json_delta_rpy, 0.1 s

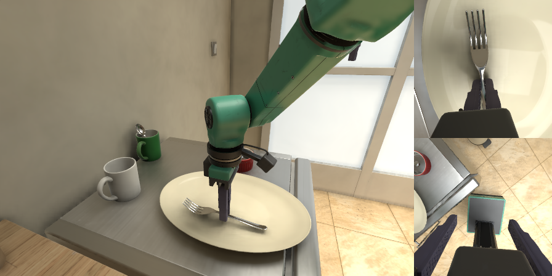R 386 63 330, 0 0 -100, 0 -100 0, 80. L 274 487 31, 0 0 -100, 71 -71 0, 7. Camera -35 650 375, 84 -34 -42, -39 -92 -3

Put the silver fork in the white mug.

{"left": {"position": {"x": 7.7, "y": 8.2, "z": 11.4}, "rotation": {"roll": 1.2, "pitch": -1.1, "yaw": 0.0}, "grip": 0.00}}
